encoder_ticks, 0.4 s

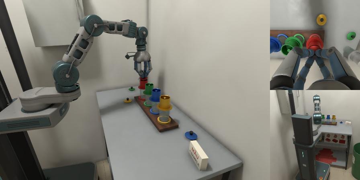R joints 4 -28 31 75 3 70 -33, 657 168 200, 7 1 -100, 59 81 5, 12, tips 0 -16 157, 15 0 157, 0 15 157, -16 0 157. Torso joints 586. Camera 453 -749 486, 14 91 -39, 99 -17 -3
2096,1731,2398,2902,2082,2849,1670,12,0,-16,157,15,0,157,0,15,157,-16,0,157,586

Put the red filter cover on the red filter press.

2102,1730,2404,2917,2061,2828,1685,0,0,-7,153,1,0,149,0,0,149,-1,0,150,586
